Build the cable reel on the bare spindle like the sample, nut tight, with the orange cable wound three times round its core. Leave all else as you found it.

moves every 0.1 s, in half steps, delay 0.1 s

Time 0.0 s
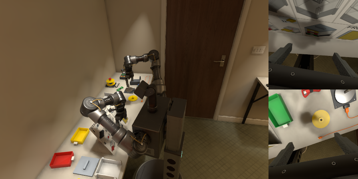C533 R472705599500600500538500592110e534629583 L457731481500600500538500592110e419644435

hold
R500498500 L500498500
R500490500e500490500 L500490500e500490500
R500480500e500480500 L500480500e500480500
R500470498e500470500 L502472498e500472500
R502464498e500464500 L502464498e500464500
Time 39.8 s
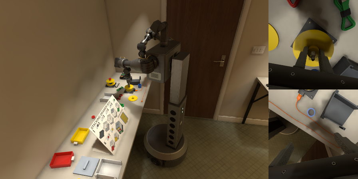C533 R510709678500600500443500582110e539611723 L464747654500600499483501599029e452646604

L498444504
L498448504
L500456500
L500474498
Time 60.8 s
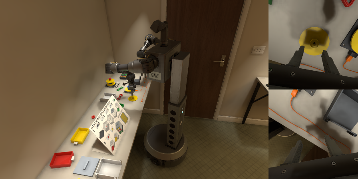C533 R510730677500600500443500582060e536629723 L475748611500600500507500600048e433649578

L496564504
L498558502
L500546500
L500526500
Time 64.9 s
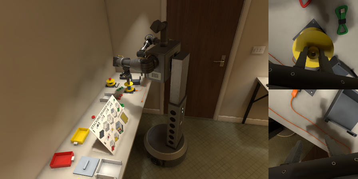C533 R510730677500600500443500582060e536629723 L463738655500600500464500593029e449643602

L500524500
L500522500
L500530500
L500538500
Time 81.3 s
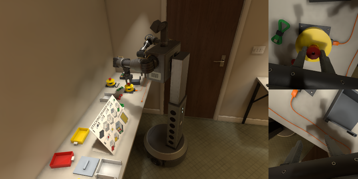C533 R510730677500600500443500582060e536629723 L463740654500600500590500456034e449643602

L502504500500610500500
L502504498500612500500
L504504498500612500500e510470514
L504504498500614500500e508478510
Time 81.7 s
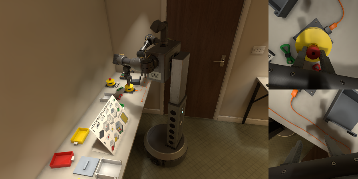C533 R510730677500600500443500582060e536629723 L463740654500600500534500406034e450637604

L504504498500612500500e506486506
L504504498500610500500e502498502
L504504498500612500500e500506502
L504504496500612500500e498506498
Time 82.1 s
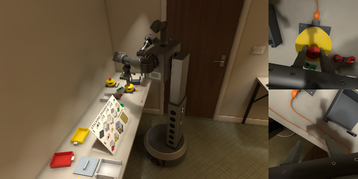C533 R510730677500600500443500582060e536629723 L463740654500600500457500410034e451634606

L504504496500612500500e500502502
L502502496500612500500e500500502
L502502496500612500500e498506500
L502502496500612500500e498506500
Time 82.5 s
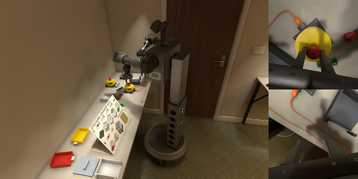C533 R510730677500600500443500582060e536629723 L463740655500600500406500466034e451634606

L502502496500612500500e500500500
L502502496500612500500e500502502
L502502496500610500500e500502502
L500502496500610500500e500502502
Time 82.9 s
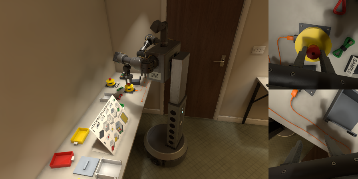C533 R510730677500600500443500582060e536629723 L464740655500600500410500543034e451634606

L500502496500612502500e500502500
L500502496500612502500e502498504
L500502496500612500500e500500502
L500502496500606500500
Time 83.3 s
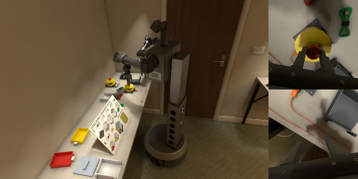C533 R510730677500600500443500582060e536629723 L464740654500600500465500594034e452634606

L500502496500568500500
hold
hold
L500502498
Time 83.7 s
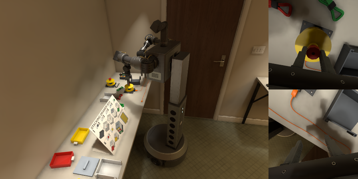C533 R510730677500600500443500582060e536629723 L464740654500600500514500599034e452632607

hold
L500502498500500500511
hold
hold
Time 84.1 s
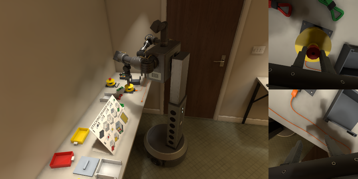C533 R510730677500600500443500582060e536629723 L464740654500600500514500599034e452632607

hold
hold
hold
L500500500500476500500
L500500500500434500500
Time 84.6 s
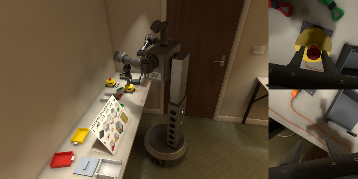C533 R510730677500600500443500582060e536629723 L464740654500600500514500599045e452632607

L500500500500400500500
L500500500500388500500
L500500500500386500500
L500500500500386500500
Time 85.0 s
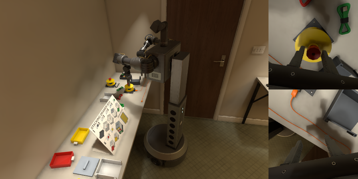C533 R510730677500600500443500582060e536629723 L464740654500600500456500590045e450637605

L500500500500388500500
L500500500500386500500
L500500500500386500500
L500500500500386500500
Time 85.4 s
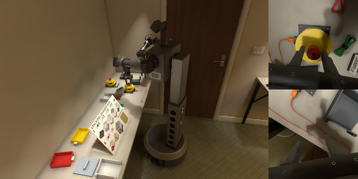C533 R510730677500600500443500582060e536629723 L464740654501600500405500531045e449644602

L500500500498386500500e502520496
L500500500498386500500e504510502
L502500500500386502500e502500502
L502500500500386502500e500500498
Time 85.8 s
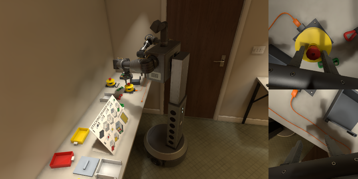C533 R510730677500600500443500582060e536629723 L464740654501600500412500452045e449648601

L500500500500386500500e500498500
L500500498500386500500e500494502
L500498500500386500500e500498500
L500500500500384500500e500500500
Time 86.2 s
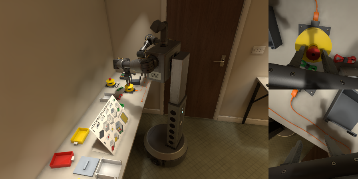C533 R510730677500600500443500582060e536629723 L464740654500600500473500404045e449648601

L500500500500386500500e500500500
L500500500500386500500e500500500
L500500500500386500500e500498498
L500500498500386500500e500502498
